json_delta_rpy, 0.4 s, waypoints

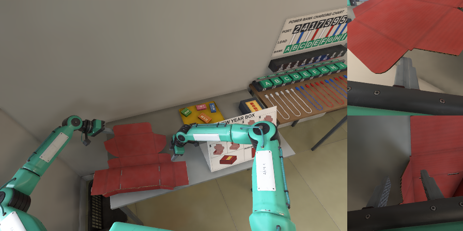R 620 -42 875, -1 36 -93, -100 -3 0, 55. L 718 269 1029, 17 -66 -73, 12 75 -65, 0. Base. Camera 101 -42 1872, 63 -3 -78, -12 -99 -5

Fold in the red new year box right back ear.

{"right": {"position": {"x": -1.4, "y": 11.9, "z": -34.1}, "rotation": {"roll": 6.6, "pitch": 1.3, "yaw": -2.2}}, "left": {"position": {"x": 19.7, "y": -8.0, "z": -5.6}, "rotation": {"roll": -0.1, "pitch": 0.2, "yaw": -2.6}}, "base": {"forward": 0.0, "left": 0.1, "turn_left": 0.0}}
